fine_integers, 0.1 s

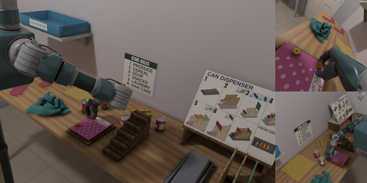R 426 14 44, 0 -1 -100, -15 99 -1, 28, tips 15 26 125, 23 69 125, 6 68 125, -10 40 65, -22 39 59. Base. Camera -227 -974 861, 63 62 -47, 73 -68 10
42565,1393,4370,2369,-31322,224,2763,1501,2566,12485,2335,6900,12540,579,6760,12526,-985,4009,6530,-2170,3948,5890,0,0,0

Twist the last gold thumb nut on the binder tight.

42485,1614,4406,8869,-30069,125,2690,1487,2607,12437,2332,6724,12481,578,6772,12528,-990,4003,6520,-2148,3947,5863,-1,-3,1
